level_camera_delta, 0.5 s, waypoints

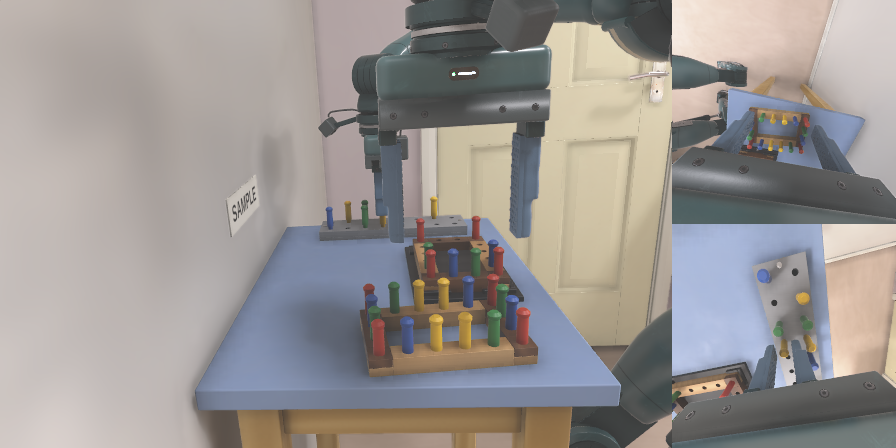R 62 210 785, 0 100 0, 7 0 100, 22. L 84 110 351, 0 100 -1, -100 0 7, 80. Base. Camera 1001, -2 29 96, 100 7 0

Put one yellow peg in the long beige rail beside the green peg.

R500500501500500500478 L500500501501500501500 B499500500
